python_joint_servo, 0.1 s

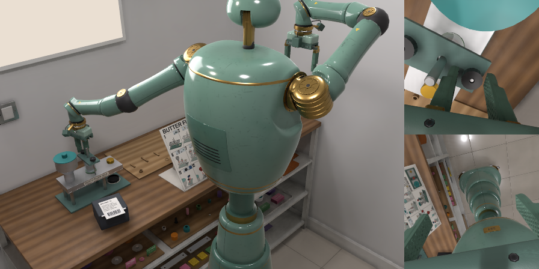R joints 124 8 -97 95 -90 104 -129, 347 26 582, 0 0 -100, 0 -100 0, 110. L joints -57 28 85 42 89 -91 115, -299 671 197, 0 0 -100, -25 97 0, 34. Torso joints 567. Base. Camera -934 -829 1113, 58 65 -48, 73 -68 -3
right.servo_j([2.158, 0.144, -1.696, 1.656, -1.571, 1.809, -2.254])
right.gripper.move(0.110)
left.servo_j([-0.993, 0.481, 1.492, 0.730, 1.557, -1.590, 2.015])
left.gripper.move(0.034)
torso.move(0.567)
base.move(0.000, 0.000, 0.000)

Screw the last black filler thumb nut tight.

left.servo_j([-0.994, 0.485, 1.487, 0.722, 1.561, -1.588, 2.535])
